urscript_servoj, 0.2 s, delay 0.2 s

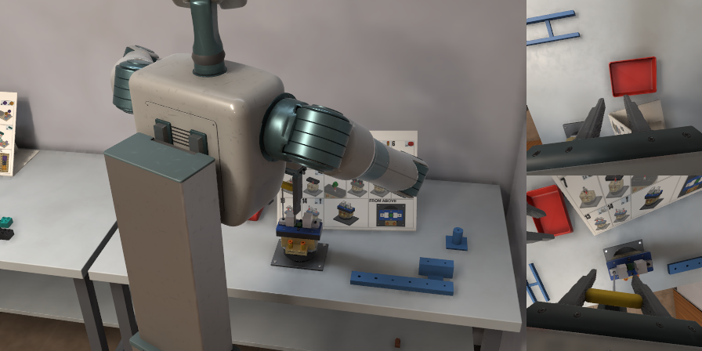R joints 54 8 -83 120 -122 108 104, 366 55 1025, 0 0 -100, 1 -100 0, 79. L joints 71 50 -103 123 64 -75 11, 451 238 978, 0 0 -100, 92 39 0, 42. Torso joints 930. Base. Camera -837 -801 2019, 68 52 -52, 59 -81 -4
servoj([0.9408, 0.1400, -1.4470, 2.1023, -2.1209, 1.8886, 1.8213]) # right
rq_move(98) # right
servoj([1.2446, 0.8654, -1.7998, 2.1480, 1.1155, -1.3015, 0.1965]) # left
rq_move(171) # left
set_torso([0.930])
set_base([0.000, 0.000, 0.0000])

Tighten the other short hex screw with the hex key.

servoj([0.8065, 0.1186, -1.3200, 2.1014, -2.2184, 2.0229, 2.5252]) # right
rq_move(117) # right
servoj([1.2442, 0.8645, -1.8000, 2.1461, 1.1157, -1.3011, 0.1956]) # left
set_base([0.000, 0.000, -0.0002])
